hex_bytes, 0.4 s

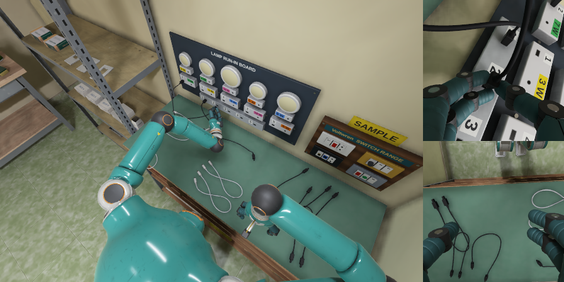R 95 741 164, 0 100 0, -79 0 61, 80, tips 0 -49 146, 12 47 146, -12 47 146. L -47 882 792, -3 1 100, -45 -89 -1, 2, tips 0 10 144, 12 -12 146, -12 -6 146. Base. Camera 1024, -6 83 55, 100 7 0

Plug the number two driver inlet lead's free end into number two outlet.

8008008008008008005D98008008008008008008008008007F37F482F81B7F1801FFF800800800800800800800800800800800800
